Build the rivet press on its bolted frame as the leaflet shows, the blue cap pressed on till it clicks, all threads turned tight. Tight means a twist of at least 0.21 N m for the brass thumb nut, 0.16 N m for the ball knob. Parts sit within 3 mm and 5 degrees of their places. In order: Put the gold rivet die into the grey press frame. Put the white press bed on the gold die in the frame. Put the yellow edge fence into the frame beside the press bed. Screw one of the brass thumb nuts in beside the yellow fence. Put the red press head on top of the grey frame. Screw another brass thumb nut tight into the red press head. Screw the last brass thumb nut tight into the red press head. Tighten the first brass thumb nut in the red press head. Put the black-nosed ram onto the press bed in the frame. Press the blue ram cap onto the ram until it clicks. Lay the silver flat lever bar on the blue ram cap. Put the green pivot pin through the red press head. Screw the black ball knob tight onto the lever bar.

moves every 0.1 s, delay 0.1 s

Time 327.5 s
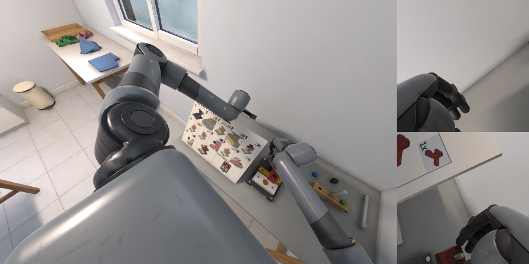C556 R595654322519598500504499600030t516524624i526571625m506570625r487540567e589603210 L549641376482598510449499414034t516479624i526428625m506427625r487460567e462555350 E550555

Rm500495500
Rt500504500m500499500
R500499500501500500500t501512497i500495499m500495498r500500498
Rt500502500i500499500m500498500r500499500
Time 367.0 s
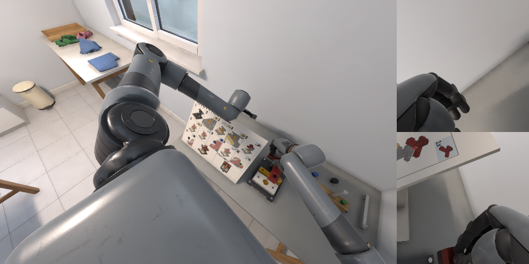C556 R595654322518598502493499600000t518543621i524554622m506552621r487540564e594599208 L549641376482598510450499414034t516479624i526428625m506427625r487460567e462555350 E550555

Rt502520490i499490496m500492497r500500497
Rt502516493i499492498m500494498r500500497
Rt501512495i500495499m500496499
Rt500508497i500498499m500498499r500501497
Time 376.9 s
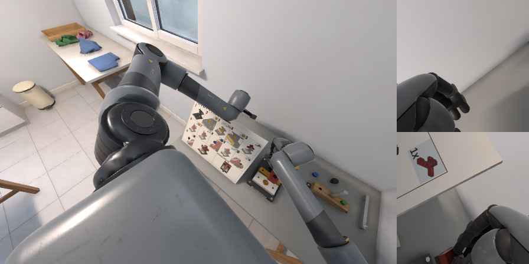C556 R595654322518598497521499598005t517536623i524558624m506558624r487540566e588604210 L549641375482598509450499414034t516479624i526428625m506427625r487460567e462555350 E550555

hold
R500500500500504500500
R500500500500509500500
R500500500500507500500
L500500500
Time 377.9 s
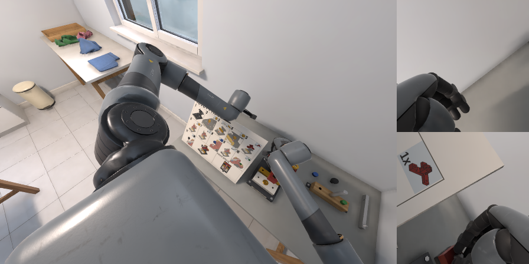C556 R595654322517598495530499595006t517536623i524558624m506558624r487540566e586605211 L549641375482598509450499414034t516479624i526428625m506427625r487460567e462555350 E550555

R500500501500507500500
hold
hold
hold
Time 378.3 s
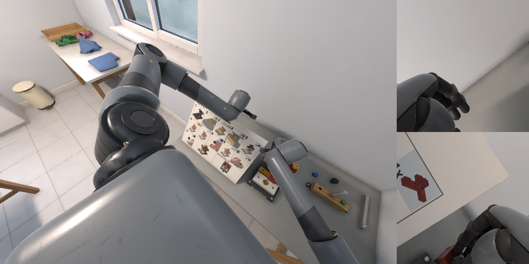C556 R595654322517598494538499593006t517536623i524558624m506558624r487540566e584606213 L549641375482598509449499414034t516479624i526428625m506427625r487460567e463555350 E550555

hold
R500500500500508500500
R500500500500514500500i500499500
R499500500500510500500m500499500
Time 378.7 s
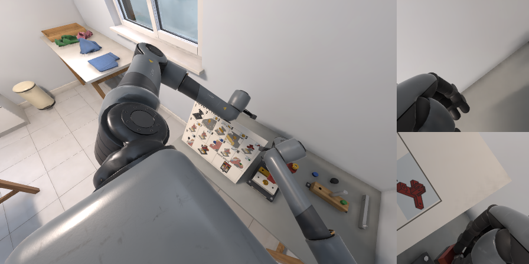C556 R595654323516598493545499589006t517536623i524558624m506559624r487540566e583607214 L549641375482598509450499414034t516479624i526428625m506427625r487460567e462555350 E550555

R500500500500504500500
Rm500498500
Ri500501500
R500500499500501500500m500498500
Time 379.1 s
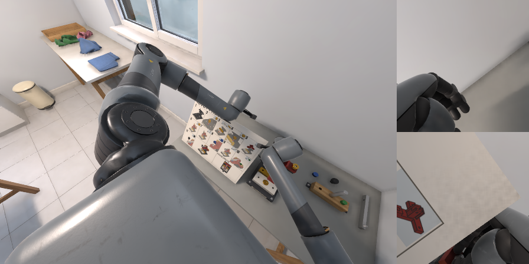C556 R595654323515598492550500586006t517536623i524557624m506558625r487540566e581607215 L549641375482598509450499414034t516479624i526428625m506427625r487460567e462555350 E550555

R500500500500508500500
R500501500500514500500e494500510
R500501500500510500500
R501500499m500498499
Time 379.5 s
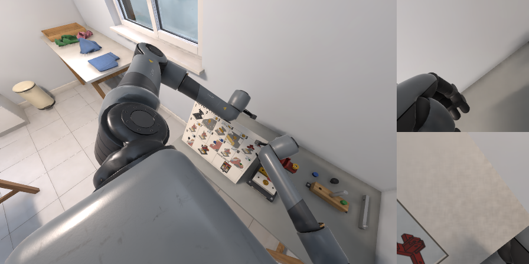C556 R594654323514599490561500579006t517536623i524558624m506558625r487540566e580607217 L549641375482598509450499414034t516479624i526428625m506427625r487460567e463555349 E550555

R501500498m500498499
hold
hold
Rt500496500i500503500m500502499
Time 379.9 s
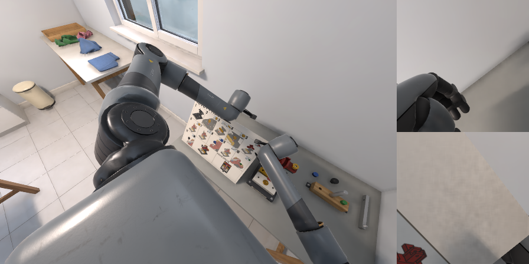C556 R594654323514599490561500579006t517536623i524558624m506558625r487540566e579607218 L549641375482598509450499414034t516479624i526428625m506427625r487460567e462555350 E550555

Rt500491500i501509500m500509499
Rt500486500i501514500m500516499
R501500499i501513500m500516499
Ri501510500m500510500
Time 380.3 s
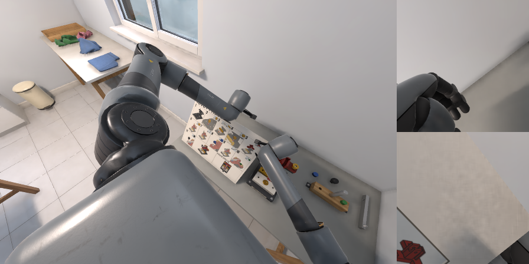C556 R595654323514599490561500579026t517526623i525567624m506569624r487540566e579607218 L549641375482598509450499414034t516479624i526428625m506427625r487460567e462555350 E550555

Rm500502501
Ri500500501m500498501
Rm500497501
hold
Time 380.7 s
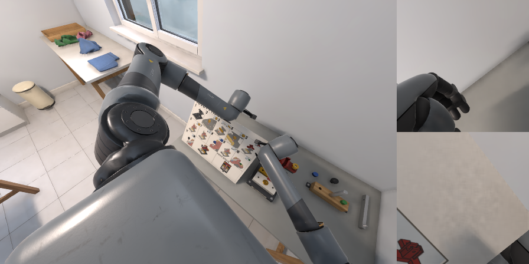C556 R595654323514599490561500579036t517521623i526574625m506574624r487540566e579607218 L549641375482598509450499414034t516479624i526428625m506427625r487460567e462555350 E550555

hold
hold
R501500500499480500500i500499500m500499500
R501500499499460500500
R501500497500452500500e534483474
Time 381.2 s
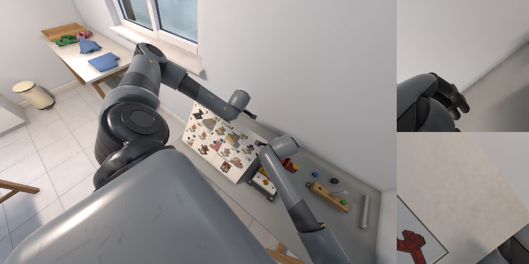C556 R595654323515598491552500585035t517521623i526573625m506572625r487540566e582607216 L549641375482598509450499414034t516479624i526428625m506427625r487460567e463555349 E550555

R501499497501454500500t500502500i500496500m500497500
R501499498501471501500t500504500i499493499m500495500
R500499500m500495500
Rt500504500i500496500m500495500
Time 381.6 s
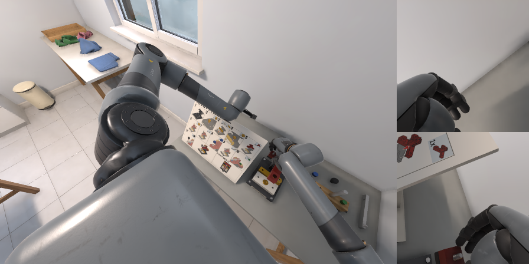C556 R595654322518598501495499600030t517523623i525569625m506569625r487540566e593600209 L549641376482598510449499414034t516479624i526428625m506427625r487460567e462555350 E550555

R499499501500504500500t500504500i500501500
R500500500500521500500
R500501501500540500500i500498499m500498499
R499500502500550500500t501509498i499493499m500495498r500501498
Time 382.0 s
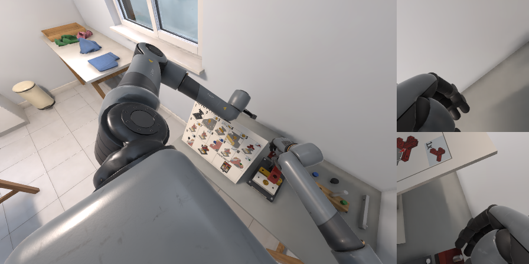C556 R595654322518598499507500600022t517527623i525566625m506565625r487540566e591601209 L549641375482598509450499414034t516479624i526428625m506427625r487460567e462555350 E550555

R499500502500548499500t500497500i500503500m500505500r500500501
R499500502500531499500t500494501i501507501m500508501r500500501
R500500501500509499500
R501501498500481499500t500495500i500505500e514496488
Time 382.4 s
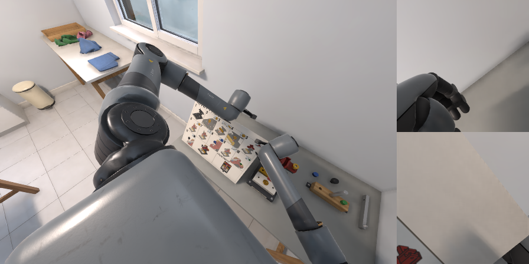C556 R595653323513599489564500577023t517528623i525566624m506567624r487540567e579608218 L549641375482598509450499414034t516479624i526428625m506427625r487460567e463555349 E550555

R501500496500459500500m500501500
R501500496500449500500
R500499497500451500500t500505500i500498500m500497500e535476480
R500499499501469500500i500497501m500495500
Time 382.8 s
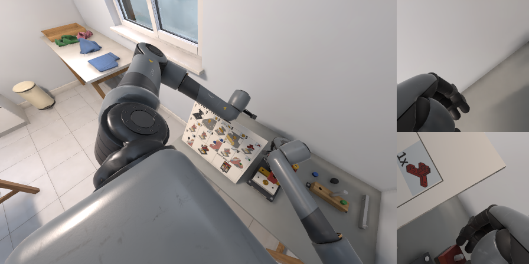C556 R595654323518598497521500598032t517523623i526571624m506571625r487540567e587604211 L549641376482598510449499414034t516479624i526428625m506427625r487460567e462555350 E550555

Ri500496500m500495500
Rt500503500i500496500m500496500
R500499500500504501500t500503499m500498499
R500500500499522501500t501512497i500494499m500494498r500500498
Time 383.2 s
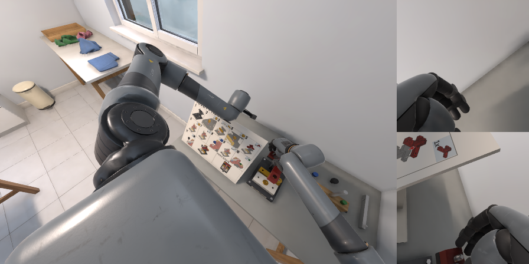C556 R595654322518598502494499600022t517528623i525567625m506566625r487540567e593600208 L549642375482598509450499414034t516479624i526428625m506427625r487460567e462555349 E550555

R500500501499540500500t502521493i499490497m500490496r500500497
R499500503500549499500t500499500i500499500m500499500r500501500
R499500503500548499500t500497501i500500501m500501500r500500501
R499499503500532499500t500493502i500505501m500506502
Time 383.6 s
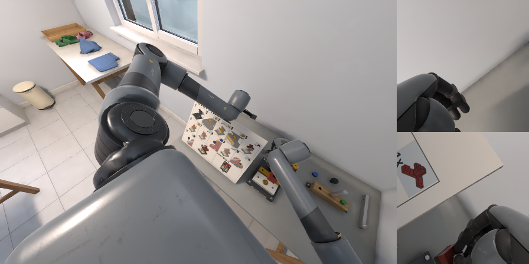C556 R595654323515599493542500591003t518539621i525560623m506558622r487540565e583606214 L549641376482598510450499414034t516479624i526428625m506427625r487460567e462555350 E550555

R500500501500509499500t499491502i501507501m500508502
R501501499500481499500t499488502i501509501m500510502e515496487
R501501497500459500500i501508501m500508501
R501500496500449500500i501507500
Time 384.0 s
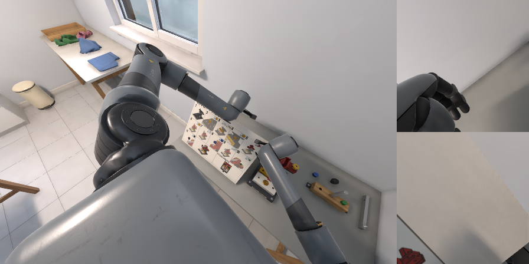C556 R595654323515598490555500583023t517528623i525567624m506567625r487540566e581607216 L549642375482598509450499414034t516479624i526428625m506427625r487460567e463555349 E550555

R501499497501451500500i500503500
R500499499501469501500i500501500
R500499500500488501500i500499500
hold
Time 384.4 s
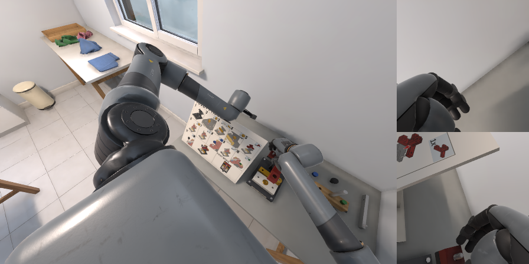C556 R595654322518598502494499600034t517522624i526573625m506572625r487540566e592600208 L549641375482598509449499414034t516479624i526428625m506427625r487460567e462555350 E550555

hold
hold
hold
hold
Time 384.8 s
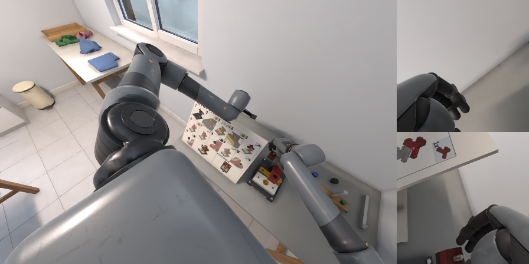C556 R595654322518598502493499600033t517522624i526572625m506572625r487540566e593600208 L549641375482598509450499414034t516479624i526428625m506427625r487460567e463555350 E550555

hold
hold
R500497499t500498500i500501500m500501500
R500494499
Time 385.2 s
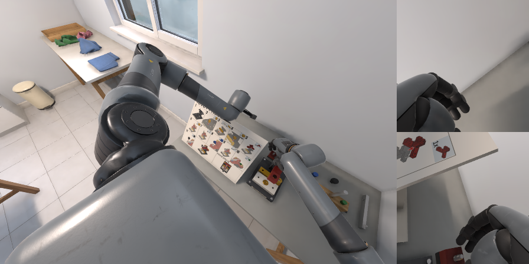C556 R595653322518598502493499600034t517522624i526572625m506572625r487540566e593600208 L549641375482598509450499414034t516479624i526428625m506427625r487460567e462555350 E550555

R500493500e505496500
R500493500
R500490500
R500486500
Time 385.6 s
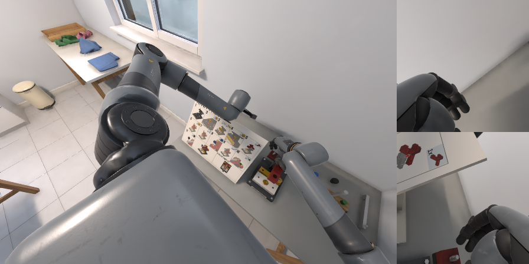C556 R595650322518598502493499600036t516521624i526573625m506573625r487540566e594598208 L549641375482598509450499414034t516479624i526428625m506427625r487460567e462555350 E550555

R501482500
R503479499
R504480499
R504484499
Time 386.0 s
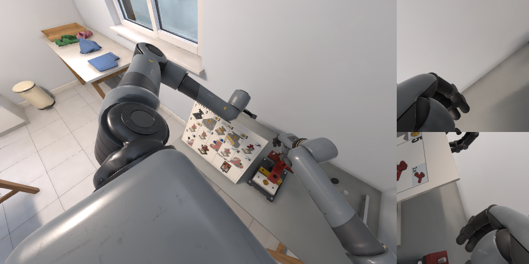C556 R596642322518598502493499600036t516520624i526573625m506573625r487540566e596596208 L549641375482598509450499414034t516479624i526428625m506427625r487460567e462555350 E550555

R503491500
hold
hold
hold
R500493500500503500500t500502500m500499500
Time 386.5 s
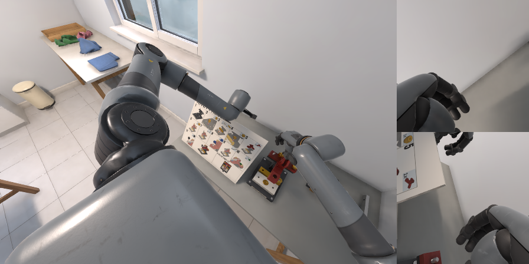C556 R597639322518598502493499600036t516520624i526573625m506573625r487540566e598595208 L549641375482598509450499414034t516479624i526428625m506427625r487460567e462555350 E550555

R500485500500507499500t501510498i500496499m500495498r500500499
R499477500500512499500t500504500i500498500m500497500r500500501
R499474500500515499500t501507499i500497500m500497499r500500501
R499474501500517499500t501514496i499493499m500493498r500500498
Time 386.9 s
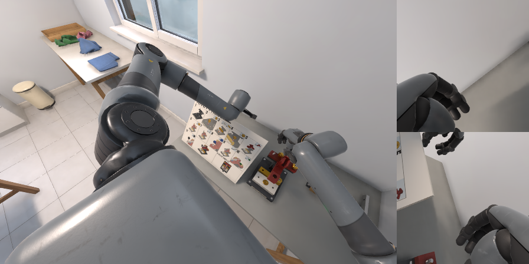C556 R597634322519598500504499600027t517526623i526570624m506569624r487540566e597595209 L549641375482598509450499414034t516479624i526428625m506427625r487460567e462555350 E550555

R500476501500517499500t500500499i500499500m500499500r500500499
R500477501500517499500t499495501m500501501r500500501
R500478500500518499500r500500502
R500479500499518499500r500500501
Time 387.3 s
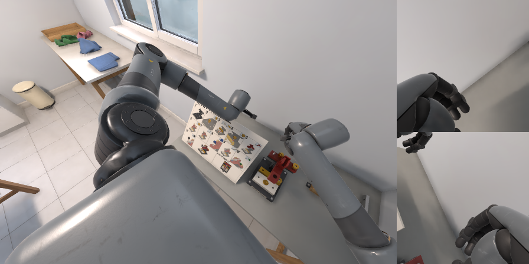C556 R597623322519598495529499596021t517530622i525568624m506567624r487540566e596594214 L549641375482598509450499414034t516479624i526428625m506427625r487460567e462555350 E550555

R501480500499518499500m500501500
R504484499499517499500
R507488498499517499500
R509499497499518499500
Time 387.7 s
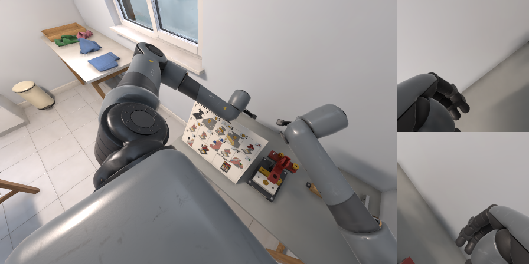C556 R598614322518598489553500585028t516525624i526569624m506569624r487540567e594593221 L549641375482598509450499414034t516479624i526428625m506427625r487460567e462555350 E550555

R508510497499518499500
R507516497499517498500
R504518499499517499500
R502520500499517499500e490501511
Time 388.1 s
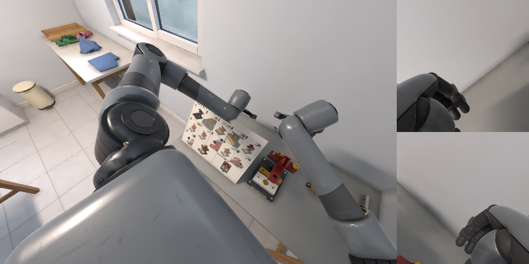C556 R601617320515597484574500568028t516525624i526569624m506569624r487540567e591593225 L549641375482598509450499414034t516479624i526428625m506427625r487460567e462555350 E550555

R501520500499517499500e490501511
R501520500499518499500
R500522500499518499500
R500522500499517499500
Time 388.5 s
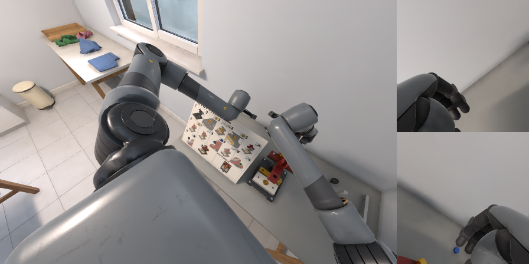C556 R602626320511597478589500546028t516525624i526569624m506569624r487540567e586594230 L549641375482598509450499414034t516479624i526428625m506427625r487460567e462555350 E550555

R500523500499517500500
R501525500499517500500
R501527500499516500500
R500523500500512500500
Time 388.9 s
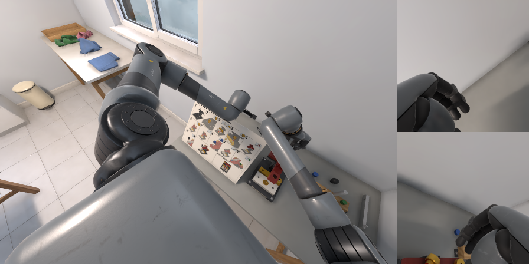C556 R602637320505597474598501521028t516525624i526569624m506569624r487540567e579595237 L549641375482598509450499414034t516479624i526428625m506427625r487460567e462555350 E550555

R500517500500508500500
R500509500
hold
R500500499
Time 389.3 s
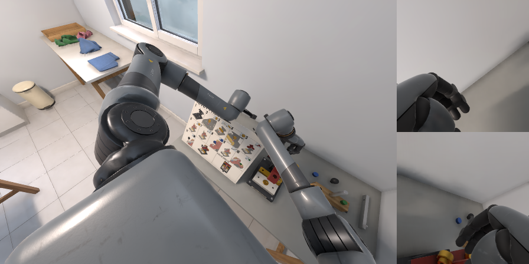C556 R602645320501596473600501508028t516525624i526569624m506569624r487540567e574595240 L549641375482598509450499414034t516479624i526428625m506427625r487460567e462555350 E550555

hold
hold
R501504500
R502509500500499500500
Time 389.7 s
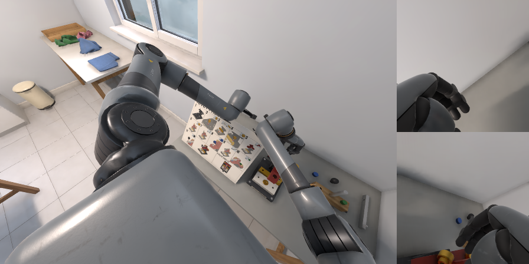C556 R602645320501596473600501508028t516525624i526569624m506569624r487540567e574595240 L549641375482598509450499414034t516479624i526428625m506427625r487460567e462555350 E550555

R502512500500498500500
R501513500
R500511500
R499508500
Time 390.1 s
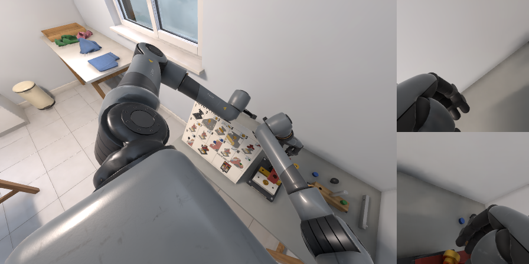C556 R602649320502596473600501510028t516525624i526569624m506569624r487540567e574596240 L549641375482598509450499414034t516479624i526428625m506427625r487460567e462555350 E550555

R499505500
R499504499
R500504499e503498500
R500504500e505496500
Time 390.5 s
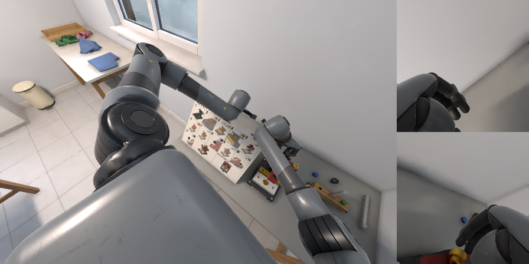C556 R602652320502596473600501510028t516525624i526569624m506569624r487540567e573596240 L549641375482598509450499414034t516479624i526428625m506427625r487460567e462555350 E550555

R501504500e504496501
R501504499e503498500
Re502499500
hold
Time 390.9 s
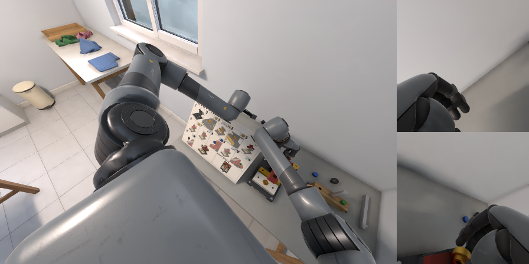C556 R602654320502596473600501510028t516525624i526569624m506569624r487540567e574595240 L549641375482598509450499414034t516479624i526428625m506427625r487460567e462555350 E550555

hold
Rt501503500i500498500m500497500
Rt501509500i499493500m500492500
Rt500503500m500495500
Rt501510497i500496499m500496498r500500499
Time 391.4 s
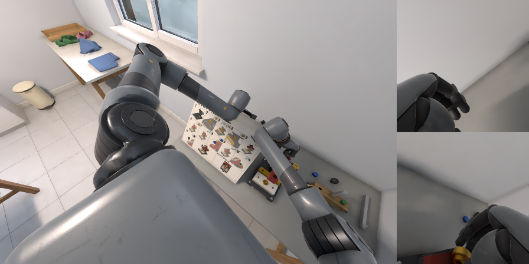C556 R602654320502596473600501510023t517528624i525567624m506566625r487540567e575595240 L549642375482598509450499414034t516479624i526428625m506427625r487460567e462555350 E550555

Rt502522492i499490497m500490496r500500497
Rt504534485i499484494m500484493
Rt504533485i499482494m500483493r500500497
Rt504531485i499482493m500483492r500500497
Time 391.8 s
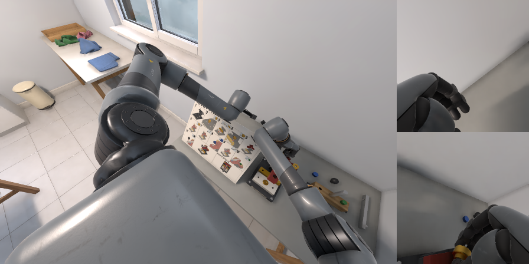C556 R602654320502596473600501510011t517536622i525563624m506562624r487540565e575595240 L549642375482598509450499414034t516479624i526428625m506427625r487460567e462555350 E550555

Rr500500497
Rr500500497
Rr500500497
hold
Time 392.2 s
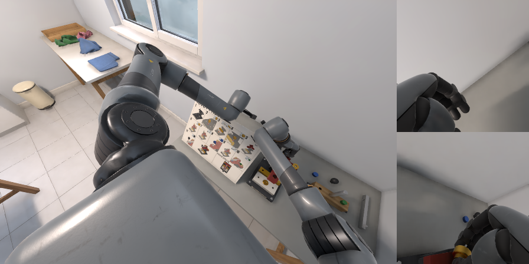C556 R602654320502596473600501510010t517536622i525562624m506562624r487540561e575595240 L549642375482598509450499414034t516479624i526428625m506427625r487460567e462555350 E550555

R499497500r500501497
R499494500
R500490499499499500500
R500486499
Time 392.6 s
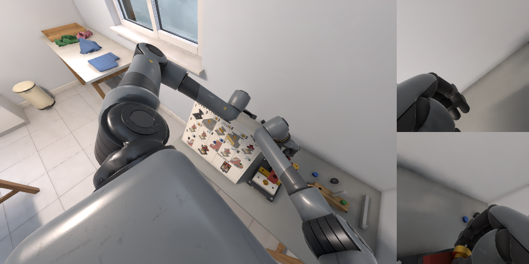C556 R602653320502596473600501510010t517536622i525562624m506562624r487541558e575595240 L549642375482598509450499414034t516479624i526428625m506427625r487460567e462555350 E550555

R500479500500498500500m500483491r500501499
R499472499500497500500
R499465499500496500500
R500458499500495500500
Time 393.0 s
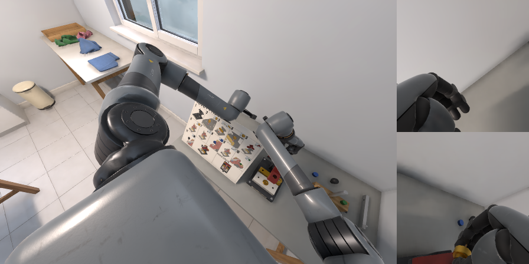C556 R602645320503596473599501513010t517536622i525562624m506562624r487542557e578594238 L549642375482598509450499414034t516479624i526428625m506427625r487460567e462555350 E550555

R500453496500494500500e517491494
R499451491500493500500e521490491
R498456480500492500500e526492482
R498464468500491500500e541480471
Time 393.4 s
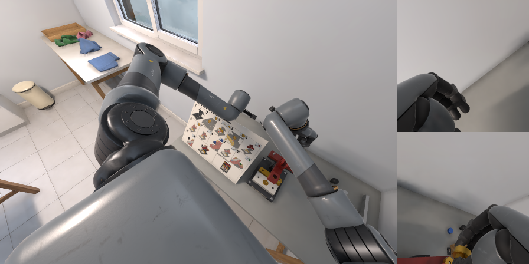C556 R602625318505596474598500522010t517536622i525562624m506562624r487542556e585591235 L549642375482598509450499414034t516479624i526428625m506427625r487460567e462555349 E550555

R498480457499491500500e546476459
R498494449499491500500e535487451
R497504447499490501500e522501446
R498508447499489501500e515505443
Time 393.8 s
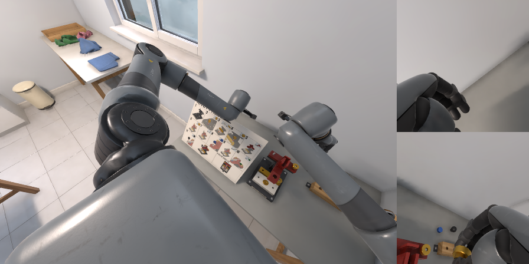C556 R601615301510596475594499535010t517536622i525562624m506562624r487542556e601584219 L549641375482598509450499414034t516479624i526428625m506427625r487460567e462555350 E550555

R501511448499489501500e511502440
R505512448499489501500e507497436
R511512449499489500500e504490433
R516511451500489500500e500482432
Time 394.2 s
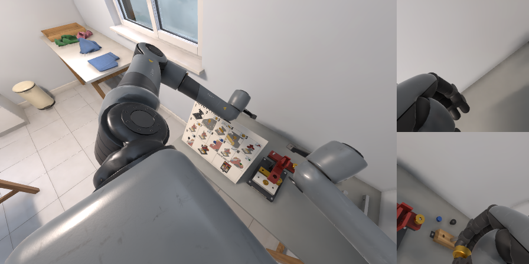C556 R602619278513596477586500550010t517536622i525562624m506562624r487542556e606585192 L549641375482598509450499414034t516479624i526428625m506427625r487460567e462555350 E550555

R521511453500489501500e493478431
R524510455499489501500e487473434
R527510457499489500500e485463440
R530511459500489500500
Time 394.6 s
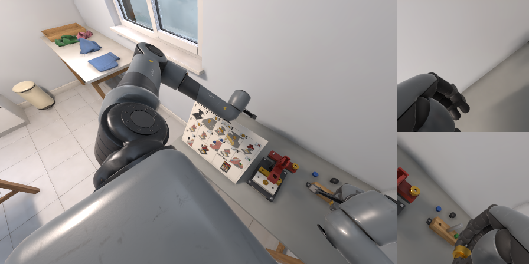C556 R611623258516597480577501564010t517536622i525562624m506562624r487542556e604575163 L549641376482598509450499414034t516479624i526428625m506427625r487460567e462555350 E550555

R530517462500489500500t505530486r500501500
R528523465500489500500
R525532470501490500500
R520540476501490500500
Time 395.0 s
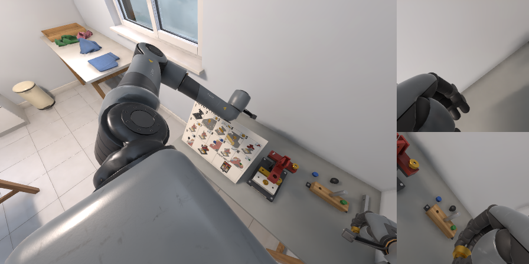C556 R623631242520596482564501577010t517536622i525562624m506562624r486543556e596557144 L549641376482598509449499414034t516479624i526428625m506427625r487460567e462555350 E550555

R512547484500490500500
R506550492500491500500
R502552497501492500500
R500551499501492500500e496534506
